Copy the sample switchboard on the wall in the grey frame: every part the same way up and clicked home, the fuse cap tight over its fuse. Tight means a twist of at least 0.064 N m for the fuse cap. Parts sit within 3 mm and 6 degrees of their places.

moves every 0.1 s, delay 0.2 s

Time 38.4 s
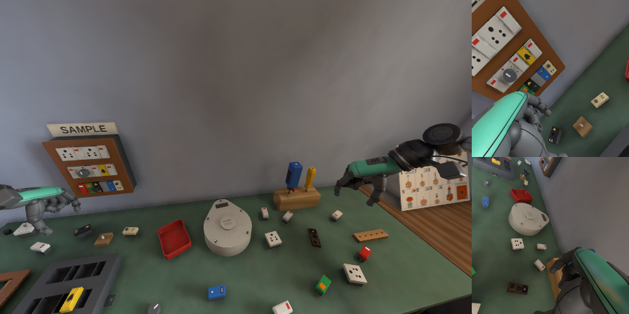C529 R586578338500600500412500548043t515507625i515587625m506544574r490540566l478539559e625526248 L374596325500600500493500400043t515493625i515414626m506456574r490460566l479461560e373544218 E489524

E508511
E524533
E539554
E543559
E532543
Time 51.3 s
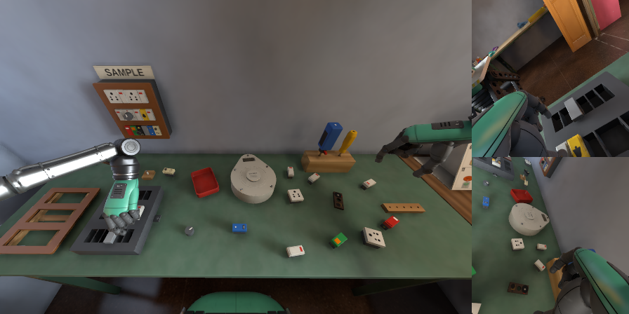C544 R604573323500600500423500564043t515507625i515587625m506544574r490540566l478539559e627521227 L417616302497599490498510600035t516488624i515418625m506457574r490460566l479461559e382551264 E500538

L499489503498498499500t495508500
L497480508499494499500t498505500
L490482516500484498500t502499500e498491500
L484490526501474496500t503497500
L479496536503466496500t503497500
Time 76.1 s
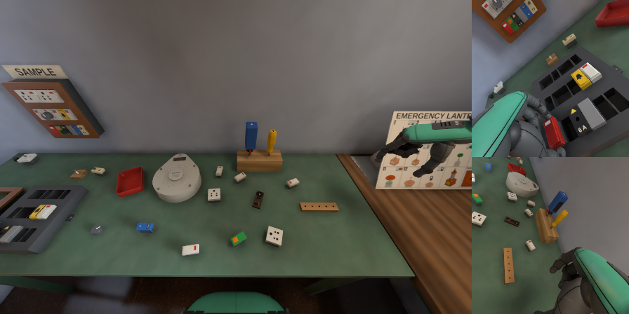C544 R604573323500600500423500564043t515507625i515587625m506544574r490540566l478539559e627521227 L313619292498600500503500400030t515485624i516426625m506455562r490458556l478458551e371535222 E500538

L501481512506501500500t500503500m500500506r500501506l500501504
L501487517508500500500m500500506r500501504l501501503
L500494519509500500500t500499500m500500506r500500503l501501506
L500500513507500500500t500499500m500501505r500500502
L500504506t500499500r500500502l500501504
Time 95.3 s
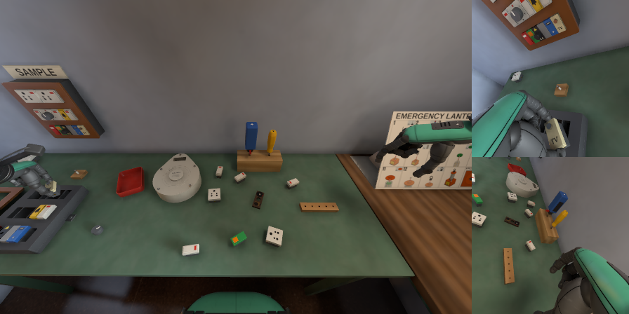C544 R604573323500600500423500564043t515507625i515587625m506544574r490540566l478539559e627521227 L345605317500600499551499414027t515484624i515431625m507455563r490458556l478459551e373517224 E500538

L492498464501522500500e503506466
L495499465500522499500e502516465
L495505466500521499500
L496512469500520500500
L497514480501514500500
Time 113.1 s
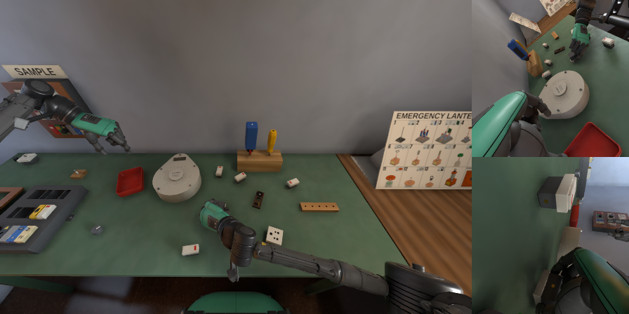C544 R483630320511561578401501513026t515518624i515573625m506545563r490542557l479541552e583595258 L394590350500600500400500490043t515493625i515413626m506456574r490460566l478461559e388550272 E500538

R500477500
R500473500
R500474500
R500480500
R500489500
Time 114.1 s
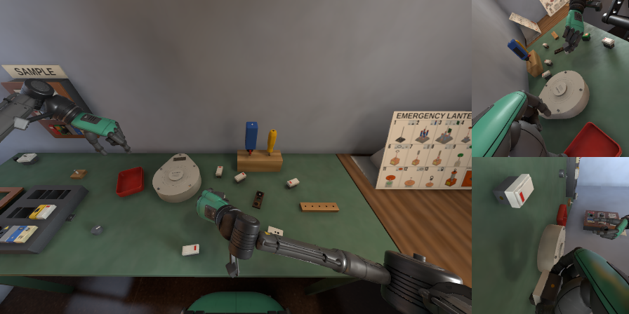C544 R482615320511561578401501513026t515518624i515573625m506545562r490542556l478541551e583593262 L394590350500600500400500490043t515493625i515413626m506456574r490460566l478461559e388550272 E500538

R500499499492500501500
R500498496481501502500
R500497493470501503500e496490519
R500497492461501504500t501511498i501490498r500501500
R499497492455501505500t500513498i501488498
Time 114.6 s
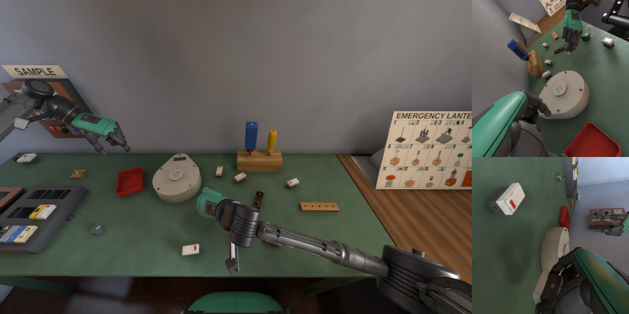C544 R482615318510579560401502514026t515518624i515573625m506545562r490542556l478541551e582591267 L394590350500600500400500490043t515493625i515413626m506456574r490460566l478461559e388550272 E500538

R499498491453501506500t501516497i502486497
R499498491452501506500t501518496i502484496
R500500491452501505500t501519496i502481495
R499500492453501505500t501521496i502479495
R499504492456501505500
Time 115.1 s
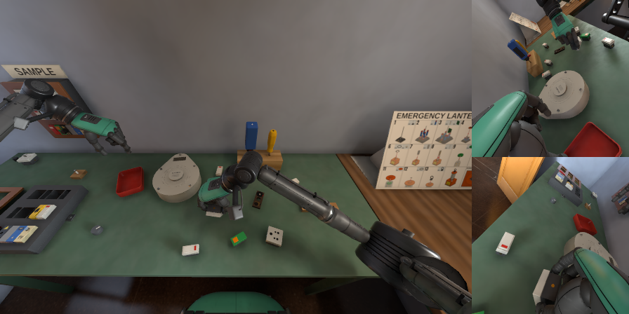C544 R482615310502598482401504513025t515519624i515572625m506545562r490543556l478541551e574588275 L394590350500600500400500490043t515493625i515413626m506456574r490460566l478461559e388550272 E500538

R499507492462501504500
R500516494474501503500
R500522496486500502500
R500521498494500501500
R500514499
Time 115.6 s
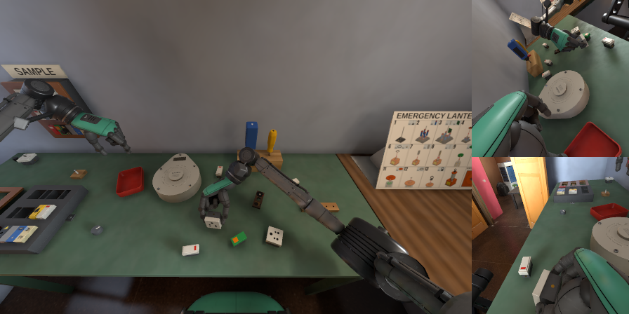C544 R481620305495573432401504511025t515519624i514572625m506545562r490543556l478541551e564589276 L394590350500600500400500490043t515493625i515413626m506456574r490460566l478461559e388550272 E500538

R500506500
R500502500
hold
hold
R500502500
R500505500
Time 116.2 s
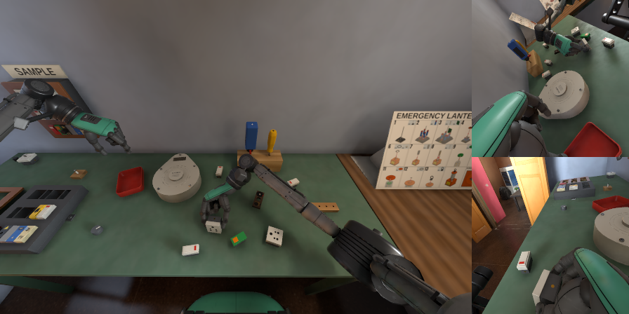C544 R481624305495572430401504511025t515519624i514572625m506545562r490543556l478541551e563590275 L394590350500600500400500490043t515493625i515413626m506456574r490460566l478461559e388550272 E500538

R500506500
R500506500
R500504500
R500503500
hold
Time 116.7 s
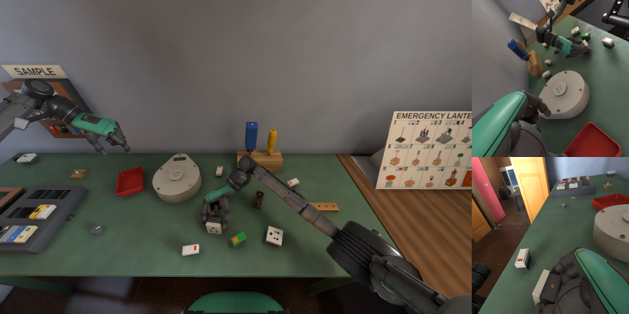C544 R481626305495572430401504511025t515518624i515572625m506545562r490543556l478541551e562590275 L394590350500600500400500490043t515493625i515413626m506456574r490460566l478461559e388550272 E500538

hold
hold
Rt500511498i501490498
Rt500501500i500500501
Rt500499500i500501500
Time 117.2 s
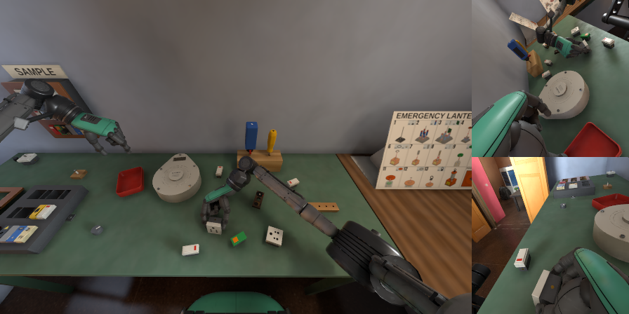C544 R481627305495572430401504511025t515518625i515571625m506545562r490543556l478541551e562590275 L394590350500600500400500490043t515493625i515413626m506456574r490460566l478461559e388550272 E500538

R501501499t500499500i500502500
Rt500499500i500502500
Rt500498500i500502500
Rt500493500i500509500m500499504r500498503l500500502
Rt500492500i500510500m500498507r500497504l500499503
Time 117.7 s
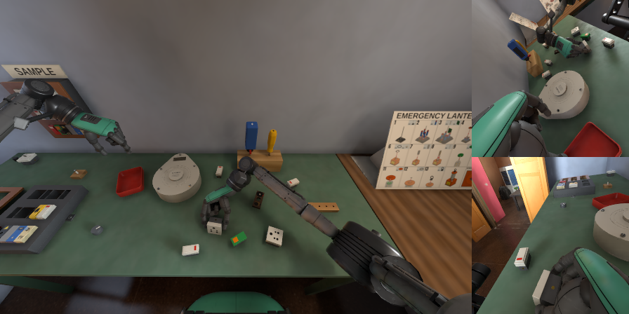C544 R481627305495572431401504511030t515515625i515575626m506545562r490543556l478541551e562591275 L394590350500600500400500490043t515493625i515413626m506456574r490460566l478461559e388550272 E500538

Rt500495500m500498508r500498507l501498506
Rm500500506
Rm500501505r500500504l500500503
Rl500500502
Rr500500502l500500502
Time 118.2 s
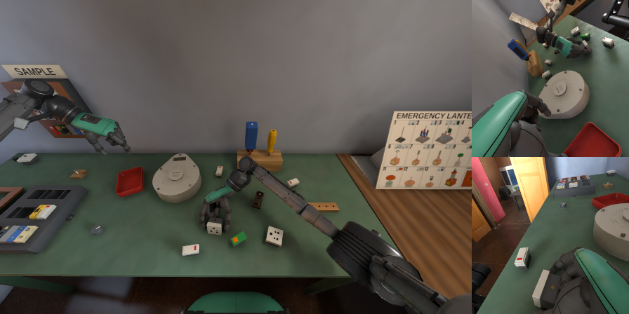C544 R481627305495572431401504511041t515508625i515584626m506543572r490540564l478540557e562591275 L394590350500600500400500490043t515493625i515413626m506456574r490460566l478461559e388550272 E500538

Rr500500502
R500497500m500500501
R500492500
R500482500
R500471500
R500469500
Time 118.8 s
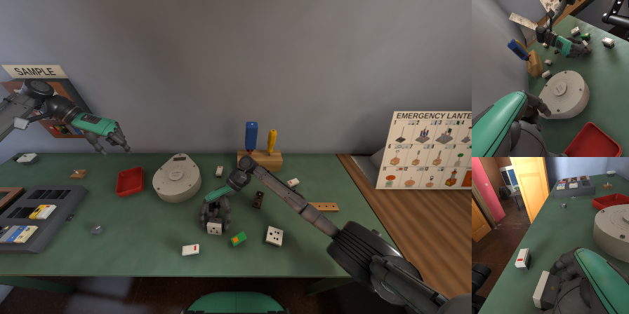C544 R481625305495572431401504511041t515508625i515584626m506544574r490540566l478540559e563590275 L394590350500600500400500490043t515493625i515413626m506456574r490460566l478461559e388550272 E500538

R500477499
R500487499
R500494500
hold
hold
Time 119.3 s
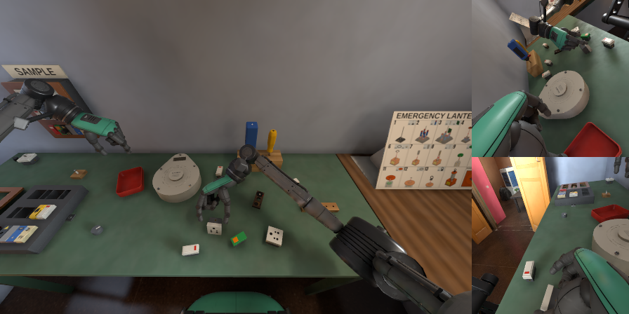C544 R481613305495572431401504511041t515508625i515585626m506544574r490540566l478540559e564589277 L394590350500600500400500490043t515493625i515413626m506456574r490460566l478461559e388550272 E500538

hold
R500500499503500499500
R500499498507500499500
R500498495516500499500
R499497491525500498500
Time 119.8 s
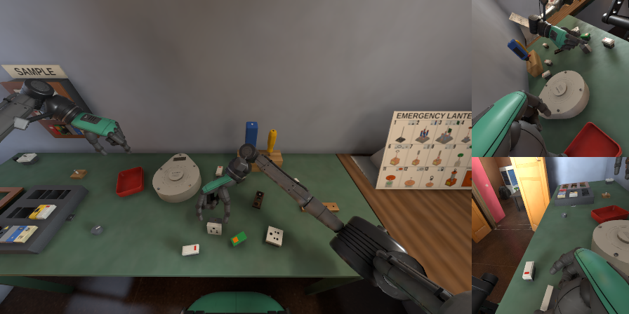C544 R481613305496575434401505511041t515508625i515585626m506544574r490540566l478540559e565589276 L394590350500600500400500490043t515493625i515413626m506456574r490460566l478461559e388550272 E500538

R499497487534500496500
R498498486540500496500
R498498484543499496500
R498498484543499496500
R498499484543500495500
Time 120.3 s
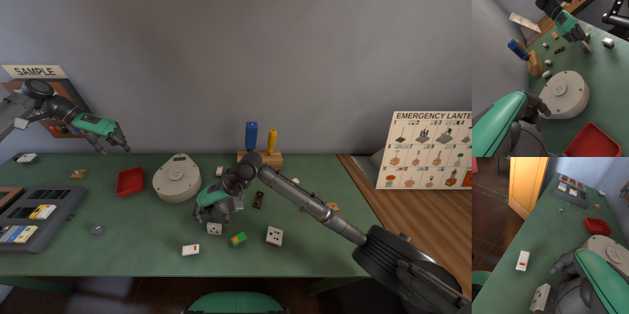C544 R481614301502599490401503514041t515508625i515585626m506544574r490540566l478540559e577590271 L394590350500600500400500490043t515493625i515413626m506456574r490460566l478461559e388550272 E500538

R498500485542500495500
R498500487538500496500
R499501490532500497500
R499503494521500498500
R500505497511500499500
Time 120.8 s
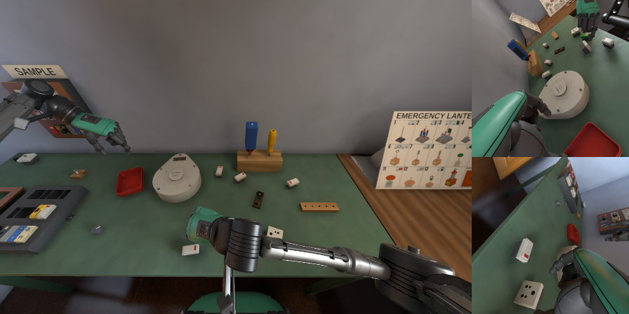C544 R480614296509582556401501515041t515508625i515585626m506544574r490540566l478540559e582593264 L394590350500600500400500490043t515493625i515413626m506456574r490460566l478461559e388550272 E500538

R500505500505500499500
R500502500
hold
hold
R501502500500499500500
R503504501500498500500
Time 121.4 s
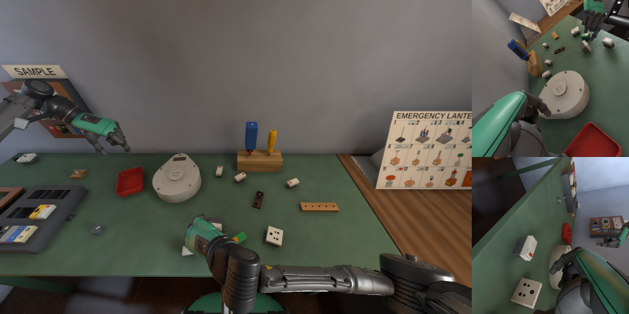C544 R480615295510576564401500515041t515508625i515585626m506544574r490540566l478540559e582594262 L394590350500600500400500490043t515493625i515413626m506456574r490460566l478461559e388550272 E500538

R504508503499497500500
R503512505
R502516508500498500500
R502518509
R502517509
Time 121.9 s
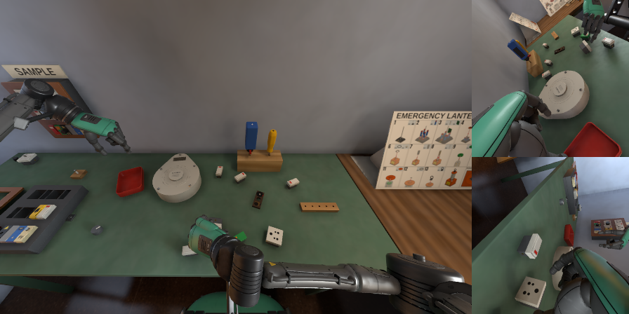C544 R481619297508576564401500512041t515508625i515585626m506544574r490540566l478540559e585592261 L394590350500600500400500490043t515493625i515413626m506456574r490460566l478461559e388550272 E500538

R501515508
R501510506
R500505503
R500502501
hold
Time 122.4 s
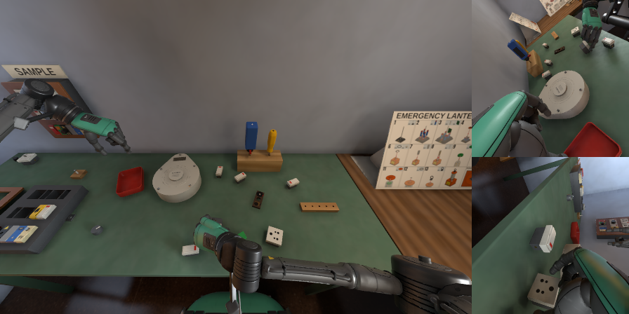C544 R482626301507576564401500511041t515508625i515585626m506544574r490540566l478540559e586592260 L394590350500600500400500490043t515493625i515413626m506456574r490460566l478461559e388550272 E500538

hold
Rt500503500i500496500
hold
Rt500503500
Rt500503500i500495500
Rt500503500i500495500
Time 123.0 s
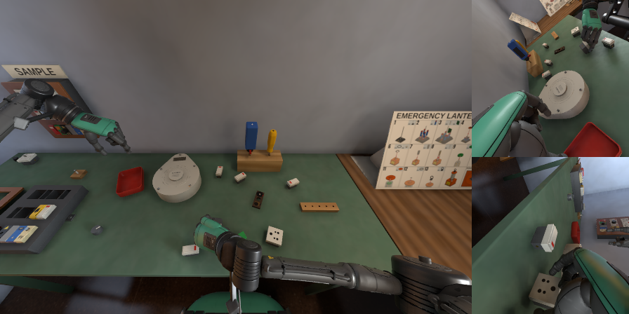C544 R482627301507576564401500511036t515511625i515581626m506544574r490540566l478540559e586592260 L394590350500600500400500490043t515493625i515413626m506456574r490460566l478461559e388550272 E500538

Rt500503500i500495500
Rt500503500i500494500
Rt500504500i500494500
Rt500504500i500493500
Rt500500499i500498500
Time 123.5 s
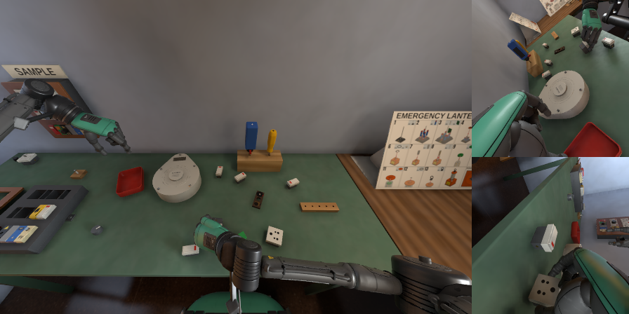C544 R482627301507576564401500511028t515515625i515573626m507544574r490540566l478540559e586592260 L394590350500600500400500490043t515493625i515413626m506456574r490460566l478461559e388550272 E500538

Rt500508499i501490498m500500499r500500499
Rt501517497i502483495m500500497r500500497l501500498
Rt502523495i503478493
Rm500500497r500500497l501501497
Rt502524495i503479494m500500497r500500497
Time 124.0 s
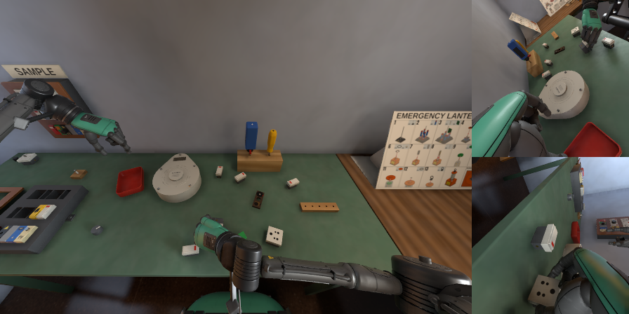C544 R482627301507576564401500511026t515516624i515570625m507544572r490540564l479540558e586592260 L394590350500600500400500490043t515493625i515413626m506456574r490460566l478461559e388550272 E500538

Rm500500497l500500498
Rm500500497r500500497l500500498
hold
Rm500500497r500501497l500501498
hold
Rm500500497r500501498l500501498
hold
R500498500
R501496500t501523495m500501498r500501499l500500499
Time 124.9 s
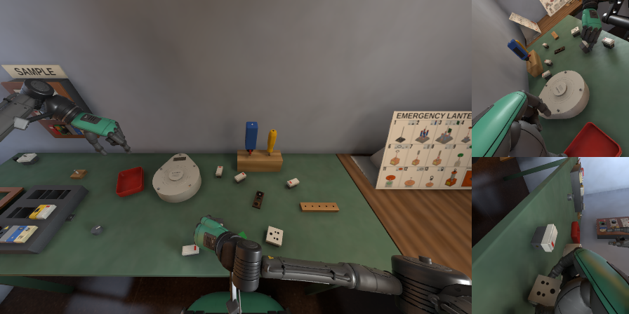C544 R482627301507576564401500511025t515516624i515570625m507544564r490541557l478542552e586592260 L394590350500600500400500490043t515493625i515413626m506456574r490460566l478461559e388550272 E500538

R501490500
R500483500
R500477500
R500473500
R500475500
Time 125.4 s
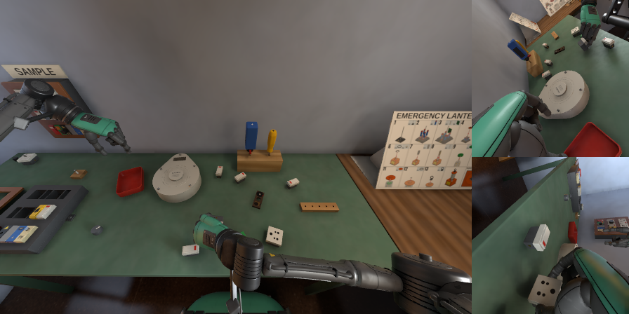C544 R482620301507576564401500511026t515516624i515570625m507545562r490542556l478541551e586591262 L394590350500600500400500490043t515493625i515413626m506456574r490460566l478461559e388550272 E500538

R500481500
R500488500
hold
hold
hold
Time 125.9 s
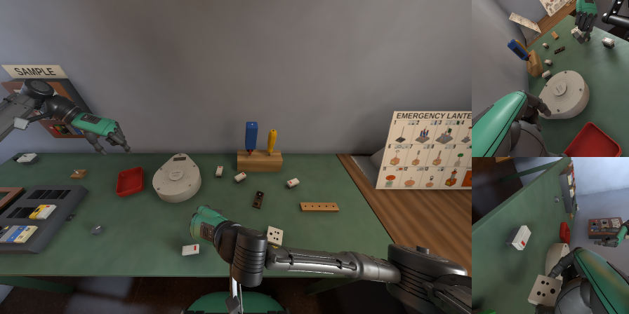C544 R482612301507576564401500511026t515516624i515570625m507545562r490542556l478541551e585590265 L394590350500600500400500490043t515493625i515413626m506456574r490460566l478461559e388550272 E500538

R500499501498500500500e501497504
R500499501494500501500e500495506
R500499504485500502500
R500499506476500502500
R500499508468500503500
R500499510462501503500
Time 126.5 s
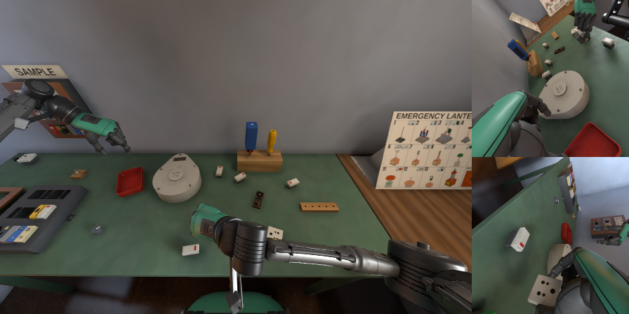C544 R482612302506585552401500511026t515516624i515570625m507545562r490542556l478541551e584588269 L394590350500600500400500490043t515493625i515413626m506456574r490460566l478461559e388550272 E500538

R501499511458501504500
R500499511457500505500
R500499510458500505500
R500501509459501504500
R500506508464501503500
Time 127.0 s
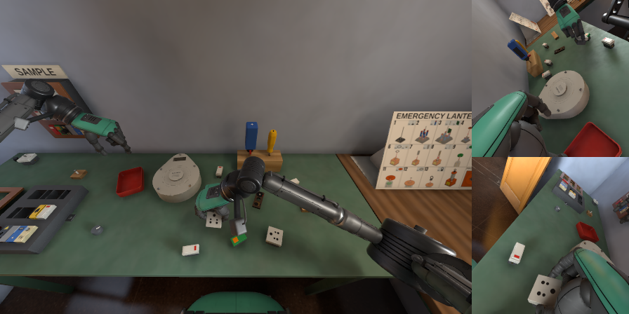C544 R481612304499599485401501510026t515516624i515570625m507545562r490542556l478541551e578585276 L394590350500600500400500490043t515493625i515413626m506456574r490460566l478461559e388550272 E500538

R500513506472500503500
R500519503483500502500
R500523501491500501500
R500519500
R500512500
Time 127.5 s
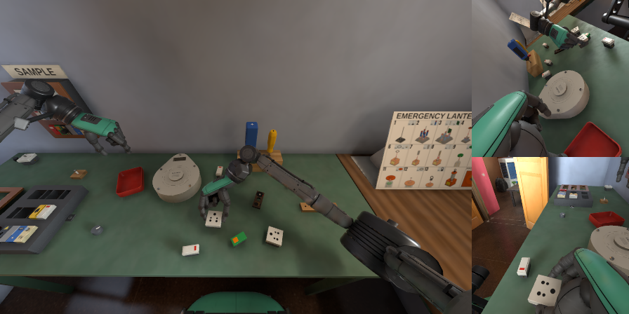C544 R481617306495579439401501510026t515517624i515570625m507545562r490542556l478541551e568587278 L394590350500600500400500490043t515493625i515413626m506456574r490460566l478461559e388550272 E500538

hold
hold
hold
R500503499
R500506499
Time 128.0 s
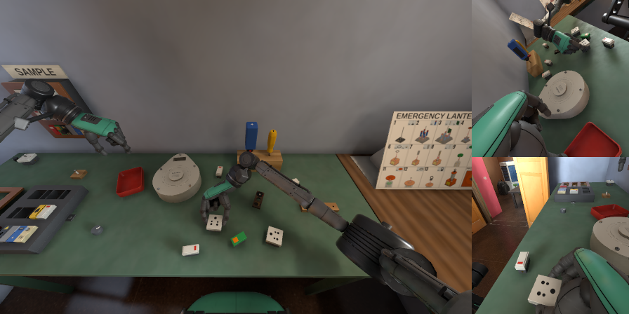C544 R481622306495578438401501510026t515517624i515570625m507545562r490542556l478541551e567587277 L394590350500600500400500490043t515493625i515413626m506456574r490460566l478461559e388550272 E500538

R500506500
R500505500
R500504500
R500503500
hold
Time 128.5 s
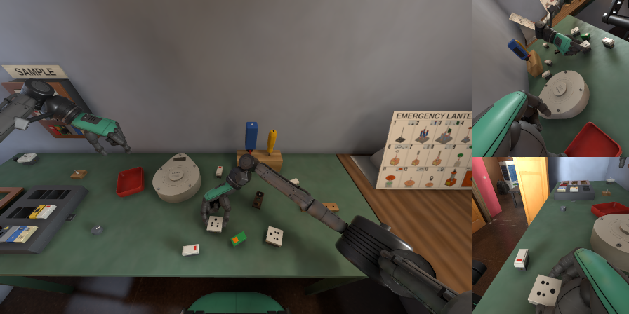C544 R481625306495578438401502510026t515517624i515570625m507545562r490542556l478541551e567588277 L394590350500600500400500490043t515493625i515413626m506456574r490460566l478461559e388550272 E500538

hold
hold
R500500500
R500501500
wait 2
Rt501512499i502489498
Rt500499500i500499500
Ri500501500
Rt500499500i500502500
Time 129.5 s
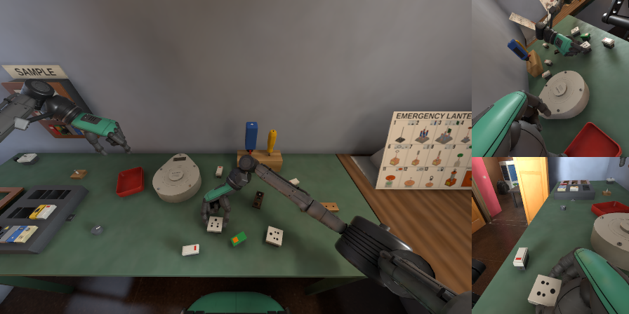C544 R481625306495578438401501510027t515516624i515570625m507545562r490542556l478541551e567588277 L394590350500600500400500490043t515493625i515413626m506456574r490460566l478461559e388550272 E500538

Rt500499500i500502500
Rt500498500i500502500
Rt500493500i500510500m500499504r500499502l500499501
Rt500492500i500512500m500499506r500498506l501498505
Rt500495500i500510500m500500507l500499504
Rt501500500m500500506l500499503
Rm500500505r500500502l500500502
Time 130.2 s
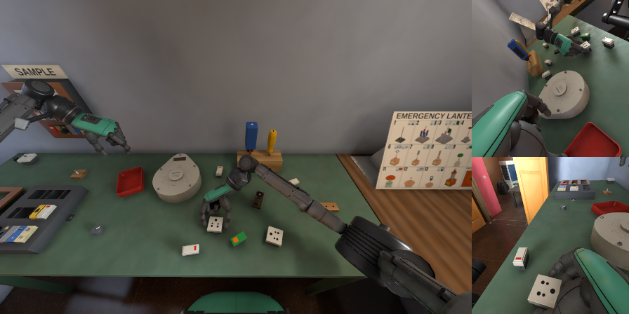C544 R481626306495578438401502510042t515507624i515584626m507544568r490540561l478540555e567588277 L394590350500600500400500490043t515493625i515413626m506456574r490460566l478461559e388550272 E500538

Rt500501500m499499504r500500502
Rr500500502l501500502
Rm500500501r500500502
R500497499r500500502l500500502
R500492499l500500502
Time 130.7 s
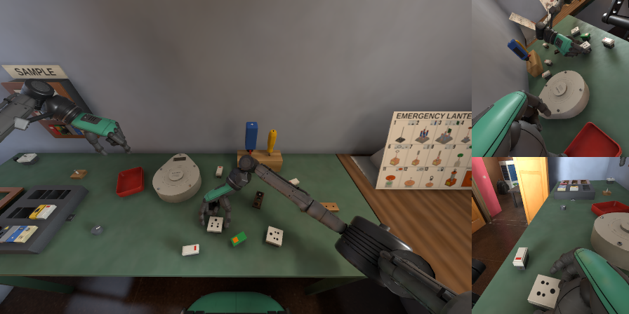C544 R481625306495578438401502510041t515508624i515585626m506543574r490540564l479539558e567588277 L394590350500600500400500490043t515493625i515413626m506456574r490460566l478461559e388550272 E500538

R501482500
R500471501
R500469500
R500477500
R501487500
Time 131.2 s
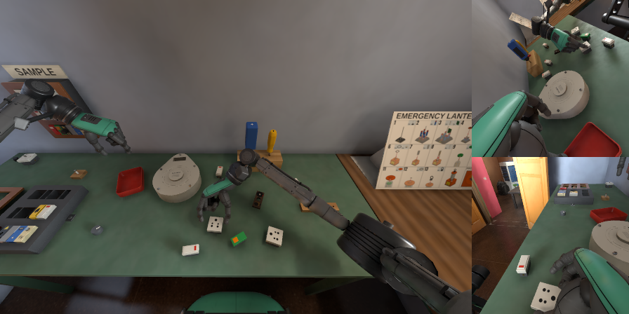C544 R481615306495578438401501510042t515508624i515585626m506544574r490540566l478539560e568586278 L394590350500600500400500490043t515493625i515413626m506456574r490460566l478461559e388550272 E500538

hold
hold
R500500500
hold
R500497500t500499500i500501500
R500493500
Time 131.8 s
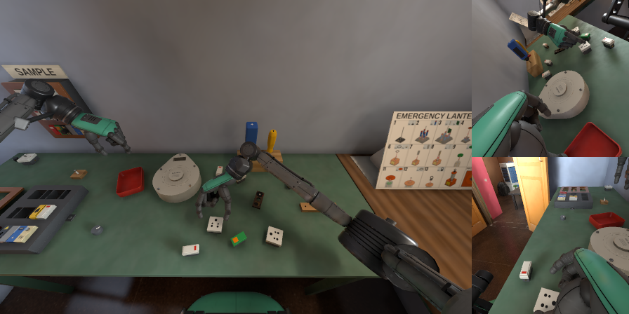C544 R481612306495578438401501510042t515508624i515585626m506544574r490540566l478539560e569585279 L394590350500600500400500490043t515493625i515413626m506456574r490460566l478461559e388550272 E500538

R502492501
R507495504502499500500
R518497510505496500500
R533498518509493500500
R546498526512491500500
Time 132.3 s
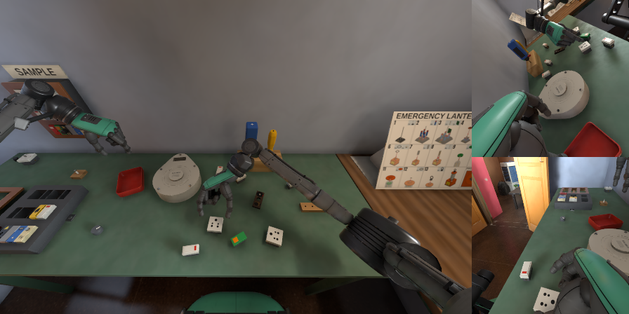C544 R485609308496580440400501508043t515507624i515586626m506544574r490540566l478539560e570584280 L394590350500600500400500490043t515493625i515413626m506456574r490460566l478461559e388550272 E500538

R554498530514489500500
R558498532515488500500
R559499532515488501500
R558499532515488502500
R559499532515488502500
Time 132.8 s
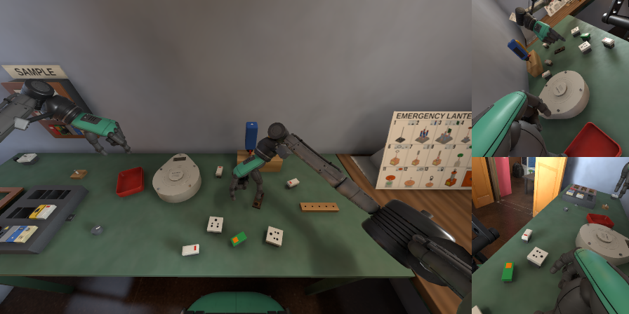C544 R512609325504593463401500489043t515507624i515586626m506544574r490540566l478539560e582577281 L394590350500600500400500490043t515493625i515413626m506456574r490460566l478461559e388550272 E500538

R559499532515488503500
R559499532515488504500
R556503530514489504500
R550508527512490504500
R538512520509492503500
